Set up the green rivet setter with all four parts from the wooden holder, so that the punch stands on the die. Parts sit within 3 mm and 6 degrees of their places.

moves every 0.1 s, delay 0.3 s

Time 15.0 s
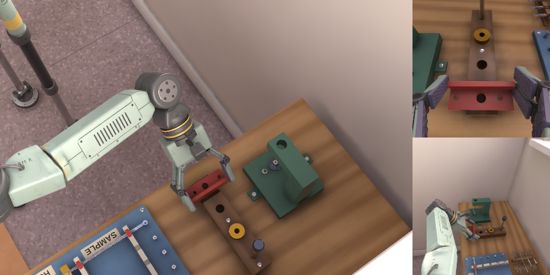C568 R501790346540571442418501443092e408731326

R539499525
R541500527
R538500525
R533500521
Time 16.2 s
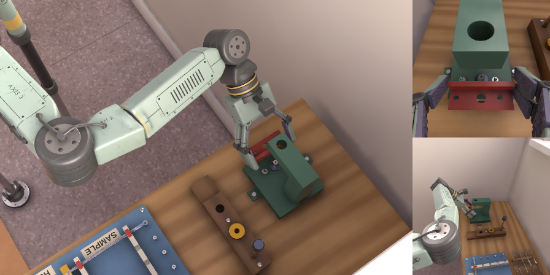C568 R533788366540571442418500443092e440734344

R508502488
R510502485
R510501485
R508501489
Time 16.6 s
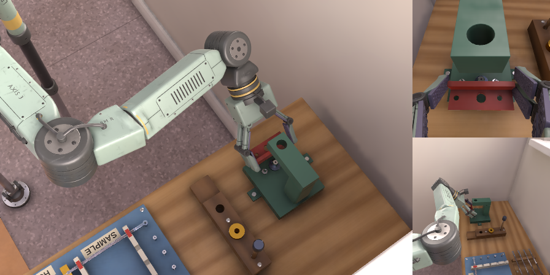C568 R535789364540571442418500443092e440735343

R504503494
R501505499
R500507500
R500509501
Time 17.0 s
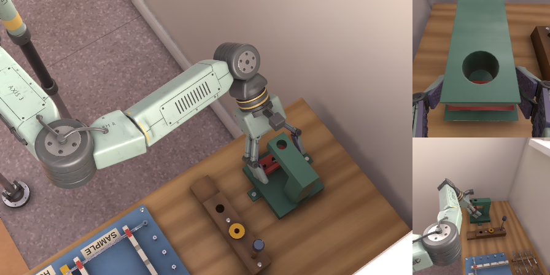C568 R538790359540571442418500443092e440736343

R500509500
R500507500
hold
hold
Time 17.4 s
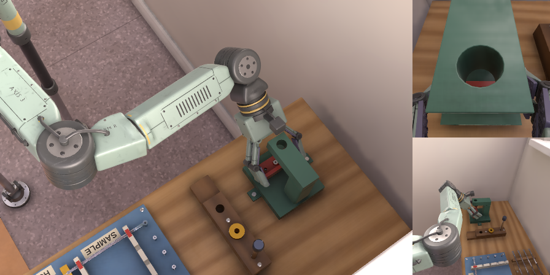C568 R538793359540571442418500443092e440737343

hold
R500500500500500501510
R500500500500500501508
R500500500500500500500
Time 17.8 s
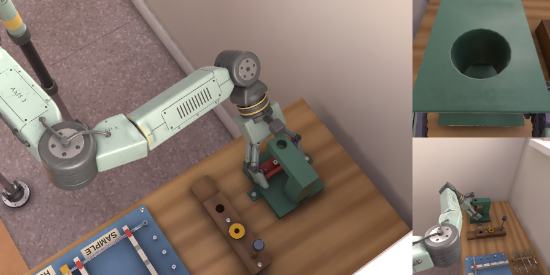C568 R538794359540571442418500443092e440738343

hold
R498499502
R496497506501499501500e499494500
R492492511502498502500
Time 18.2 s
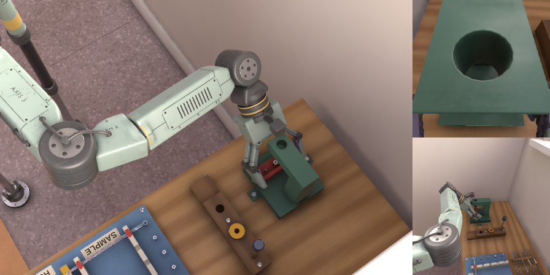C568 R538794359540571442418500443100e440738343

R487487518503498503500
R483485519503497504500
R481486514504497505500
R478487501506496506500
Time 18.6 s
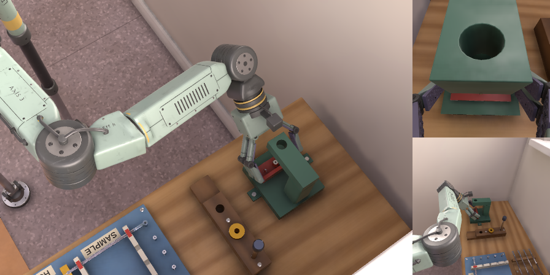C568 R535791363540573445419500441100e439735343

R474488488508494508500
R470490477509493510500
R468490471510493511500
R472492469511492512500
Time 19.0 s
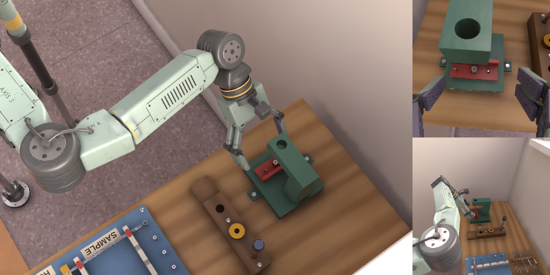C568 R523785363535582456424497435100e432731338

R479494467511492512500
R488497465511492512500
R496501464511492512500
R501503463511492512500
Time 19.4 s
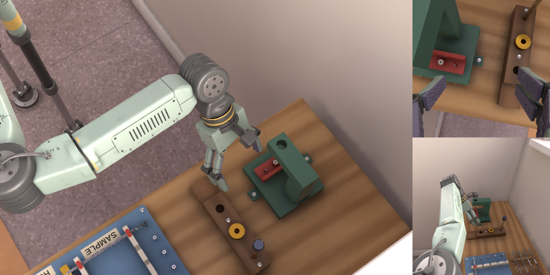C568 R513781351526592471432496427100e416731329

R504503463511492511500
R506503466510493510500
R505503469508494509500
R503503476506495507500
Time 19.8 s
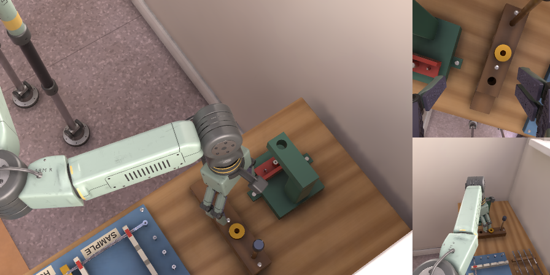C568 R513782336512599490442498418100e417733329

R502501485503496505500
R501500492501498502500
hold
R500500499500500500500
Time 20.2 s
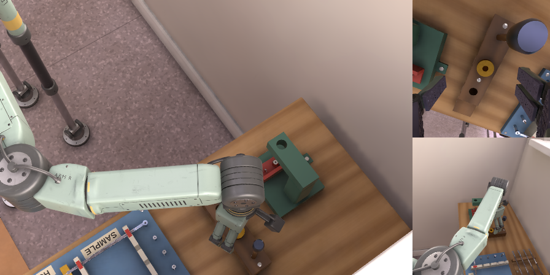C568 R515783325501600501449501414100e425735333

hold
hold
R500504500499500500460
R500508499499500500460
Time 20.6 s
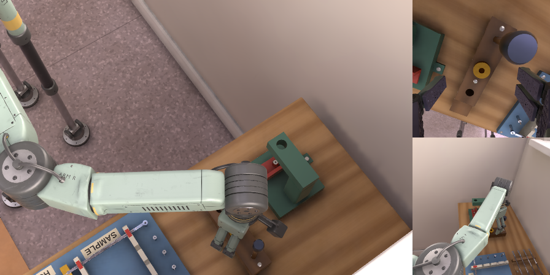C568 R515783325500600501449501414100e425735333

R500513499500500500460
R500515500500501500460
R500515500500501500460
R500512500500500500462
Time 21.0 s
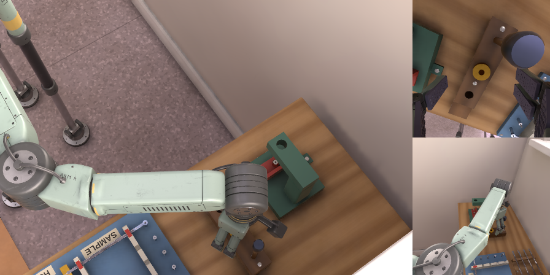C568 R515786324500600500449501414089e425736333

R499510499
R500508500
R500505500
hold
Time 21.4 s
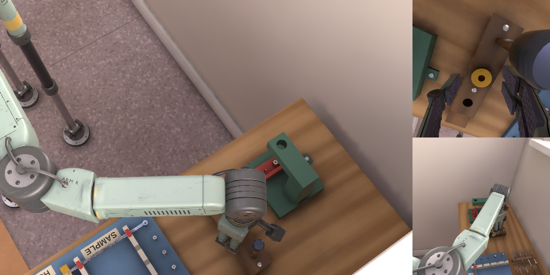C568 R515792324500600500449500414054e425739333

hold
hold
R500500500500500500480
hold
hold
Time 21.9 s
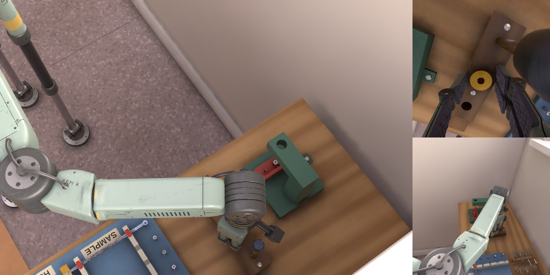C568 R515793324500600500449500414043e425739332

hold
hold
hold
hold
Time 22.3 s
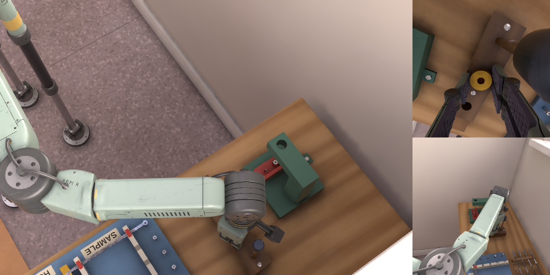C568 R515793324500600500449500414029e425739332

hold
R500497500
R500492500
R500483500
R500473501
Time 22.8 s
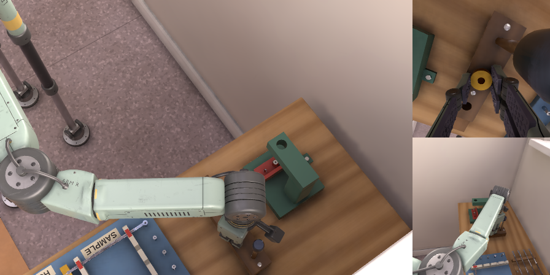C568 R515793324500600500449500414029e425739332

R503466504
R507462511
R511462519
R515463526
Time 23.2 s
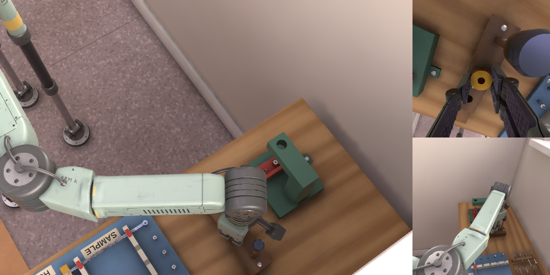C568 R515785325500600500449501414029e426734334

R517463530
R518463531
R518467532
R520473535
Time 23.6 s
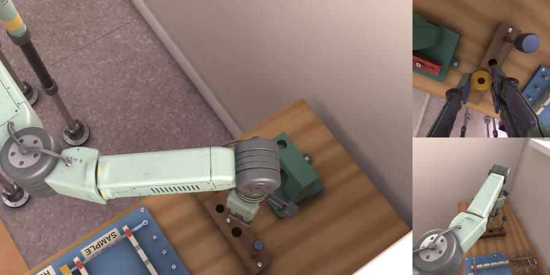C568 R520768334500600501449501414029e433725340

R521482536
R521493536
R519501533
R514505524
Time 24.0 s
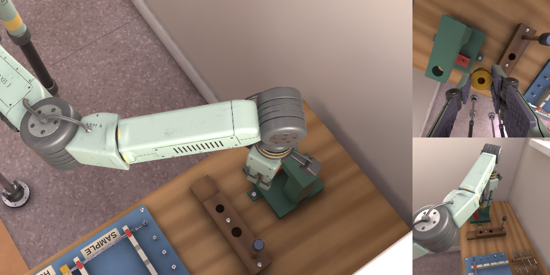C568 R528755348500600501449500414029e443719351

R509507515
R504509507
R501508502
hold
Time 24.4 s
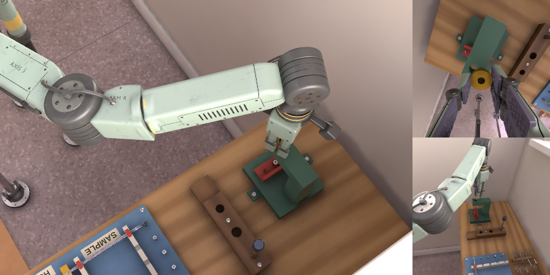C568 R535756361500600500449500414029e449720358

R500500500
hold
hold
hold
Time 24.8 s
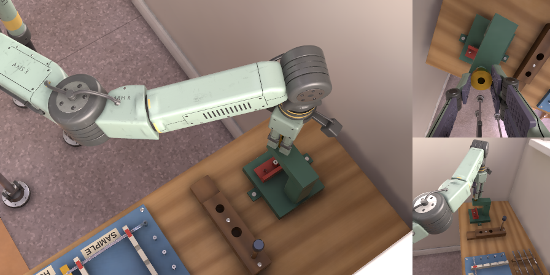C568 R536758362500600500449500414029e449721357

R500501500
R500502500
R499503500
R499504499
R500503500
R502502501
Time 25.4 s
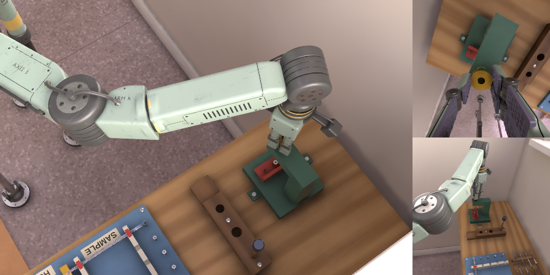C568 R536759362500600500449500414029e449721357

R501504501
R500506500
hold
hold
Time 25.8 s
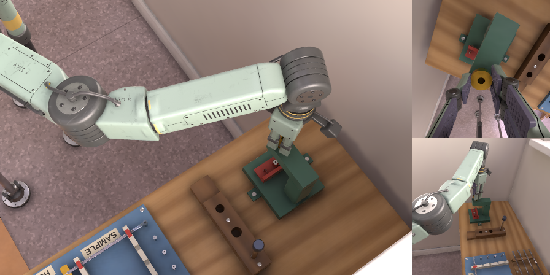C568 R536760362500600500449500414029e449721357

hold
R501500500500500500500
hold
hold
hold
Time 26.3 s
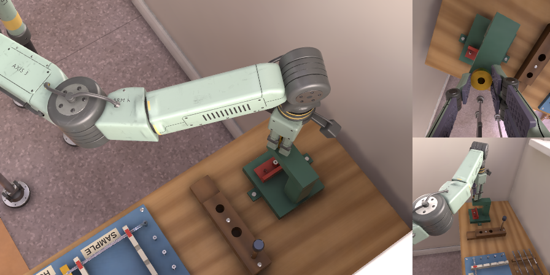C568 R536760362500600500449500414029e449722356

R500501500500500500510
hold
hold
hold
R500499500
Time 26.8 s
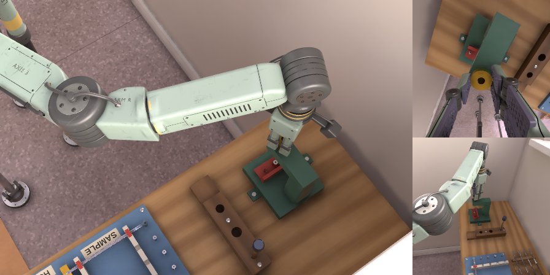C568 R536760362500600500449500414034e449722357

R500497500
R499494500
R499491500
R500491499500501500500
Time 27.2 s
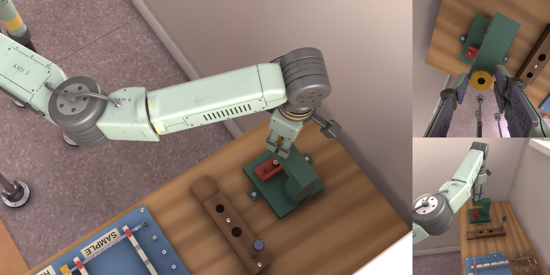C568 R536760362500600500449500414039e449721357

R500495500
hold
hold
R500500500500500500476
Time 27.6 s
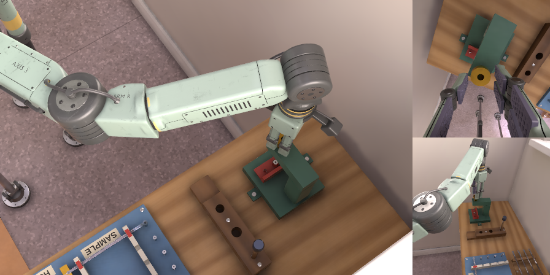C568 R536757362500600500448500414039e449720358

hold
hold
hold
hold
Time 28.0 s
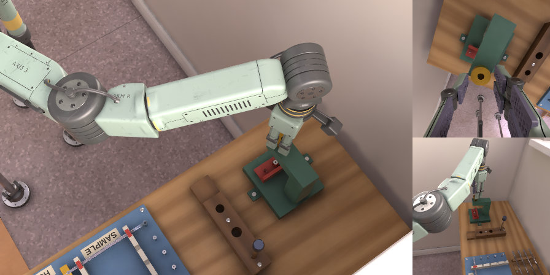C568 R536757362500600500448500414033e449720357

hold
hold
R500503500
R501506500
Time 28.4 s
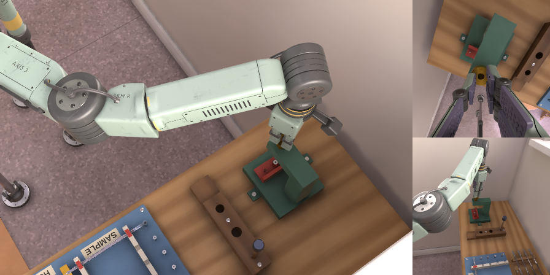C568 R536757362500600500448500414015e449720357

R501509499
R500510500
R500514500
R500518500
R500521499
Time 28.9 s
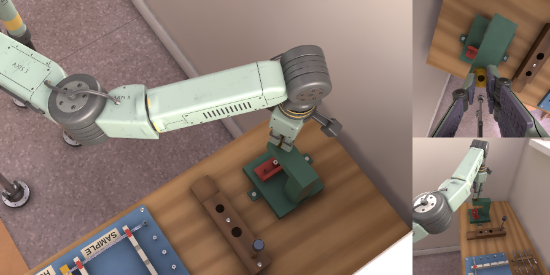C568 R536759362501600500448501414016e449721357

R501525499
R501526499501501502500
R501525499
R501522499
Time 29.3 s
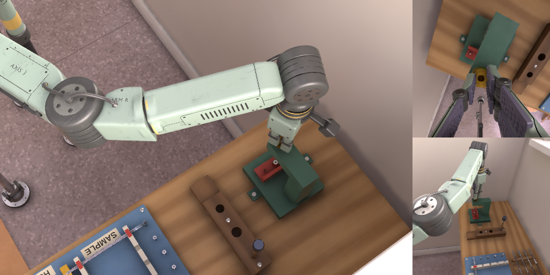C568 R536761362502600500448501414016e448722355

hold
hold
R501511499500500502522
R501503499
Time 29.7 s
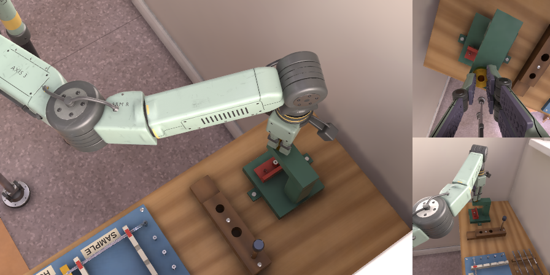C568 R536763362501600500448501415016e448723355

R500492497500500500500
R499481495499501498500
R495481489496503496500
R492493482493505494500
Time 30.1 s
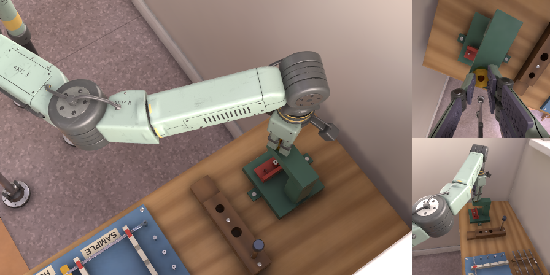C568 R536762361500600500448500415027e448722356

R490501474491507491500
R488503470490508489500
R487503469490509489500
R487503469490509489500
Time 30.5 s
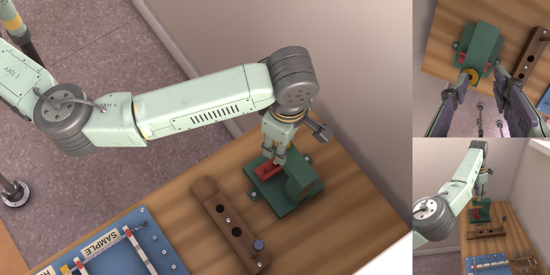C568 R532758352511599488440497420038e440719349

R487503468489508489500
R487502468489508489500
R487502469490509489500
R487503469490509489500
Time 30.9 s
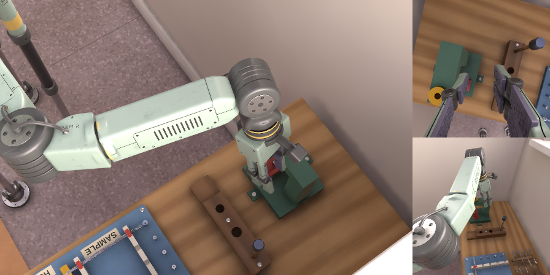C568 R527759340523593473431496428038e426717338

R487503469489508490500e476502488
R488504470490508490500
R493507474492506492500
R497510476494505494500
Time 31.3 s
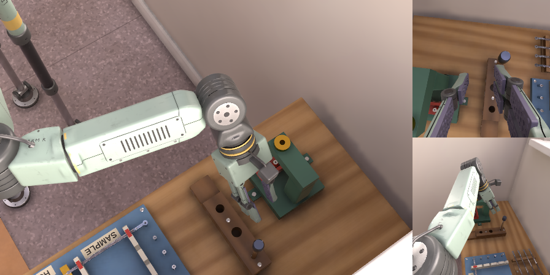C568 R521760325534581453421498439038e414717332

R503515480
R508519484499501499500
R508516489
R505510493
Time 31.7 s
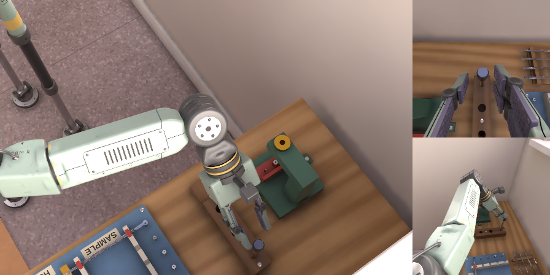C568 R520764316537575446417500444038e410720329

hold
hold
hold
R500500500500500500478
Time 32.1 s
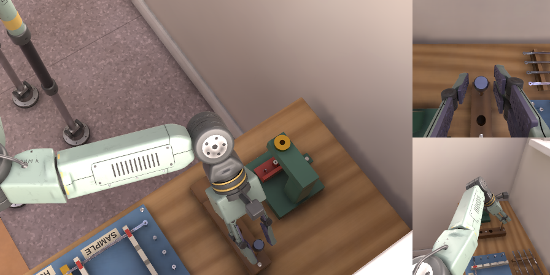C568 R523769313537575445417500444038e411723329

hold
hold
hold
hold
hold
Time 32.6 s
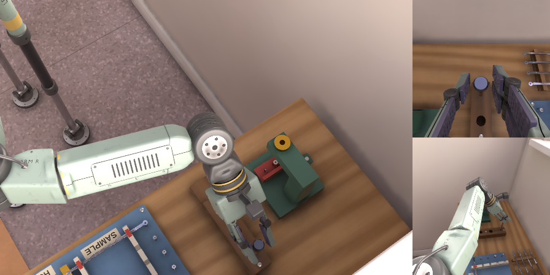C568 R523769313537575445417500444022e411723329

R500497500
R500491500
R500481500
R500469501
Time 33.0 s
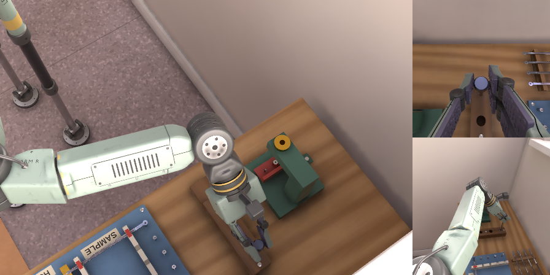C568 R523769313537575445417500444021e411722329

R502462506
R504460515
R507462525e512488510
R509464535e519494511
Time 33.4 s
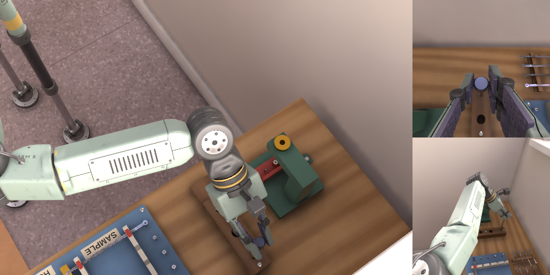C568 R523757314537575445417500444021e412717331

R510466541e521490514
R511467542e522486517
R512467543e526493518
R512468544e527494520
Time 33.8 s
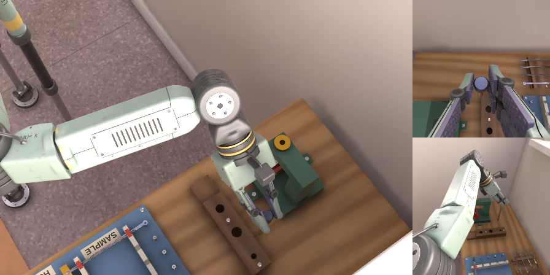C568 R527741327537575445417500444021e418712336

R512475544
R512484546
R511494542
R509502535
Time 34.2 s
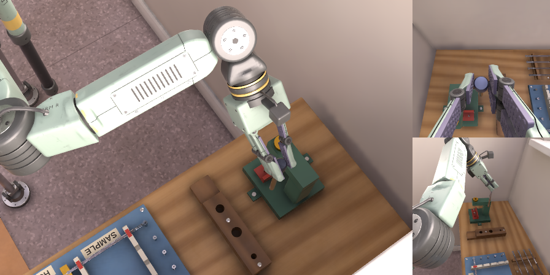C568 R531729344537575445417500444021e430708345

R506506523
R502509511
R501508504
hold
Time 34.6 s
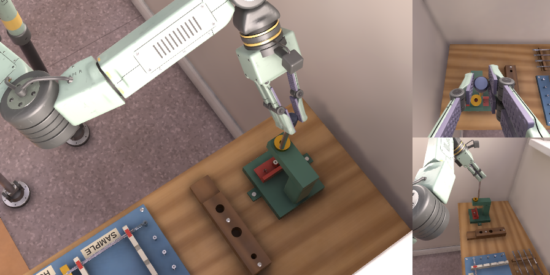C568 R535728361537575445417500444021e437706352

hold
hold
hold
hold
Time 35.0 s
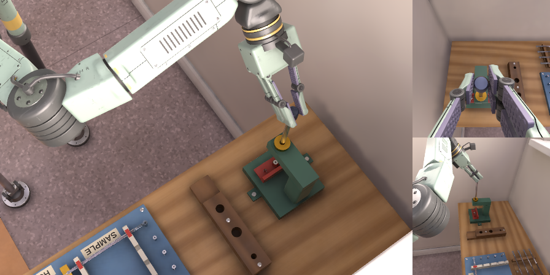C568 R536730362537575445417500444021e437707352

R500501500499500500500
R500503501499500501500
R500506501
R500509500
R500517500
R500524500
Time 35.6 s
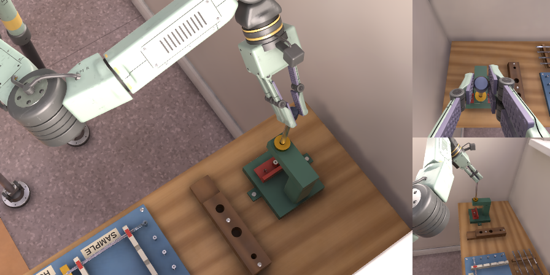C568 R536731363536575445417499444021e438708352

R500529500
R500533500
R500534500
R499532499
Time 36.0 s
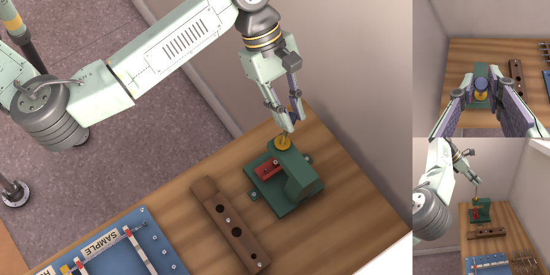C568 R536741363537575445417499444021e438712350

R499527499
R500522500
R500515500
R500509501
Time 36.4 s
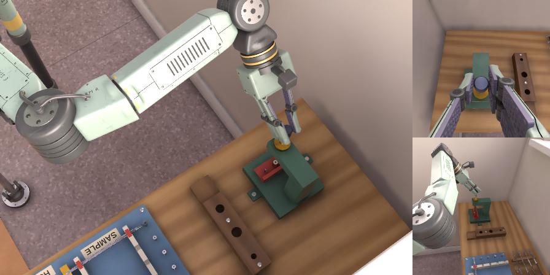C568 R536754362537575445417499444021e438718347

R500504500
hold
hold
R500500500500500500540
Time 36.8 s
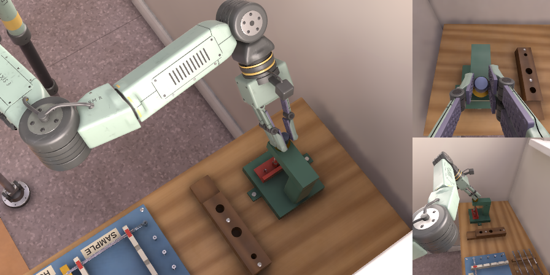C568 R536760362537575445417499444021e438720346

R500500500500500500540
R500499500500500500540
R499498501500500500540
R498495503500500500540
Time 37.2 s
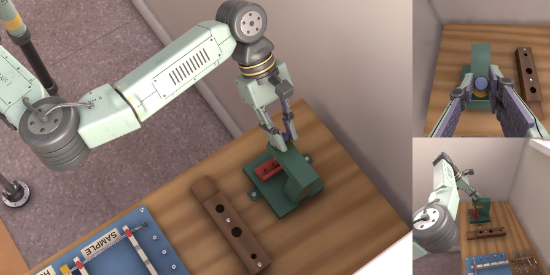C568 R536760362537575445417499444024e438720346

R497492505500500500540
R494484509500500500540
R491477514500500500540
R488469519500500500540
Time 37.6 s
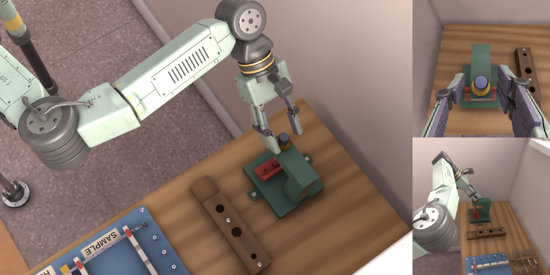C568 R535758364537575444417499444057e438719346

R487465521500500500540
R488468519500500500536e501486508
R489473516
R493482511
